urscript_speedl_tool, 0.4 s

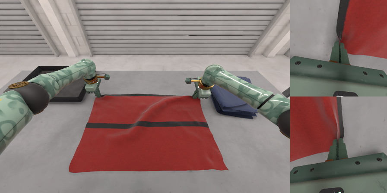R 300 510 452, 0 97 24, -2 -24 97, 3. L -294 535 480, 0 100 0, -1 0 -100, 2. Base. Head 0 49. Camera 1349, 0 75 66, 100 0 0

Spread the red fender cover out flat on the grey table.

speedl(in_tool([-0.003, -0.002, -0.023, 0.00, 0.00, 0.00]), a=5) # right
rq_move(243) # right
speedl(in_tool([-0.001, 0.019, -0.061, 0.10, 0.02, -0.02]), a=5) # left
rq_move(255) # left
set_base([0.000, 0.000, 0.000])
set_head([0.00, 0.00])
